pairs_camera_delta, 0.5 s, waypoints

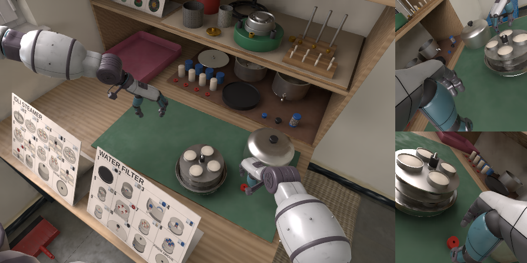R 194 201 947, -5 63 77, -24 -76 61, 32, tips 22 21 153, 22 94 155, 9 55 93. L -200 -80 1011, -4 63 78, -98 14 -16, 63, tips 21 -16 153, 34 -100 155, 9 -100 155. Base. Camera 926, 3 -63 -77

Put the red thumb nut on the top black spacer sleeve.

R: position x=+1 y=+5 z=+5 rotation rx=+0.0 ry=+0.2 rz=-0.1 grip=-6 thumb thumb_x=+0 thumb_y=+2 thumb_z=+0 index index_x=+0 index_y=-4 index_z=+0 middle middle_x=-1 middle_y=+0 middle_z=+0 | L: position x=+0 y=+0 z=+0 grip=+1 thumb thumb_x=+0 thumb_y=+0 thumb_z=+0 index index_x=+0 index_y=+0 index_z=+0 middle middle_x=+0 middle_y=+1 middle_z=+0 | base forward=+0 left=+0 turn_left=+0.0
